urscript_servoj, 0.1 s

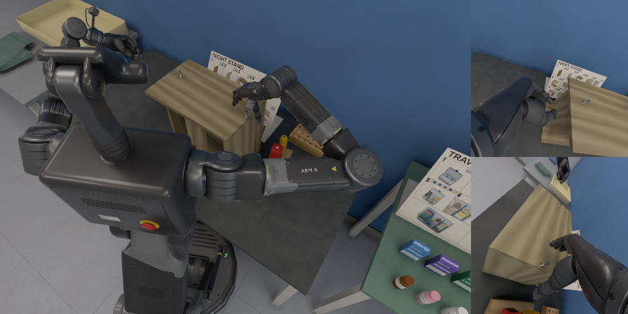R joints 63 78 -47 129 96 -66 -5, 359 -239 373, 7 0 -100, 59 81 4, 96, tips 16 -12 123, 21 104 125, 4 107 126, -12 106 122, -28 103 103. L joints 55 35 -16 79 82 -89 38, 550 213 402, -25 -77 -59, -96 13 25, 5, tips 15 -33 125, 16 -62 126, 7 -44 74, -9 -40 66, -22 -39 59. Torso joints 345. Base. Camera -297 -298 1050, 56 8 -83, 15 -99 0
servoj([1.1005, 1.3636, -0.8209, 2.2542, 1.6730, -1.1595, -0.0900]) # right
rq_move(0) # right
set_thumb([0.016, -0.012, 0.123]) # right
set_index([0.021, 0.104, 0.125]) # right
set_middle([0.004, 0.107, 0.126]) # right
set_ring([-0.012, 0.106, 0.122]) # right
set_little([-0.028, 0.103, 0.103]) # right
servoj([0.9666, 0.6189, -0.2864, 1.3848, 1.4283, -1.5560, 0.6684]) # left
rq_move(242) # left
set_thumb([0.015, -0.033, 0.125]) # left
set_index([0.016, -0.062, 0.126]) # left
set_middle([0.007, -0.044, 0.074]) # left
set_ring([-0.009, -0.040, 0.066]) # left
set_little([-0.022, -0.039, 0.059]) # left
set_torso([0.345])
set_base([0.000, 0.000, 0.0000])

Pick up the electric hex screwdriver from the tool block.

servoj([1.1351, 1.3534, -0.7986, 2.2427, 1.7041, -1.2037, -0.0834]) # right
rq_move(32) # right
set_thumb([0.015, 0.002, 0.125]) # right
set_index([0.021, 0.095, 0.125]) # right
set_middle([0.004, 0.097, 0.125]) # right
set_ring([-0.012, 0.098, 0.122]) # right
set_little([-0.028, 0.096, 0.107]) # right
rq_move(241) # left
set_index([0.015, -0.062, 0.125]) # left
set_middle([0.007, -0.044, 0.075]) # left
set_little([-0.021, -0.039, 0.059]) # left
set_base([0.000, 0.000, -0.0005])
